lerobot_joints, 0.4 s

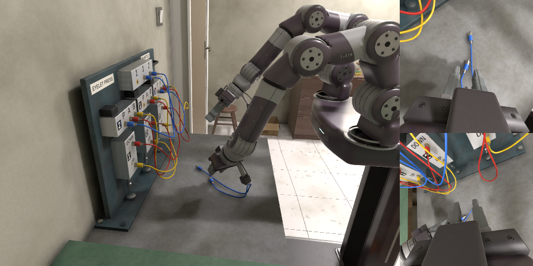R joints -16 -7 75 72 -51 -5 76, 531 -37 209, 64 26 -73, -1 -94 -34, 26. L joints 8 20 69 68 -92 -35 37, 490 120 78, 37 -53 -77, -82 -57 0, 29. Torso joints 687. Base. Camera 428 923 592, 13 -90 -42, -99 -15 0
{"right_j1.pos": -16.0, "right_j2.pos": -7.4, "right_j3.pos": 74.9, "right_j4.pos": 72.4, "right_j5.pos": -50.7, "right_j6.pos": -5.3, "right_j7.pos": 75.9, "right_grip.pos": 28, "left_j1.pos": 7.8, "left_j2.pos": 20.2, "left_j3.pos": 69.1, "left_j4.pos": 68.0, "left_j5.pos": -92.4, "left_j6.pos": -34.8, "left_j7.pos": 36.7, "left_grip.pos": 30, "t1.pos": 687.2, "forward.pos": 0.0, "left.pos": 0.0, "turn_left.pos": 0.0}

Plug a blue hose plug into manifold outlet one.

{"right_j1.pos": -16.0, "right_j2.pos": -7.2, "right_j3.pos": 74.8, "right_j4.pos": 72.4, "right_j5.pos": -50.7, "right_j6.pos": -5.4, "right_j7.pos": 75.9, "right_grip.pos": 28, "left_j1.pos": 7.6, "left_j2.pos": 24.6, "left_j3.pos": 66.3, "left_j4.pos": 66.0, "left_j5.pos": -96.4, "left_j6.pos": -36.3, "left_j7.pos": 37.6, "left_grip.pos": 30, "t1.pos": 687.1, "forward.pos": 0.0, "left.pos": -0.1, "turn_left.pos": 0.0}
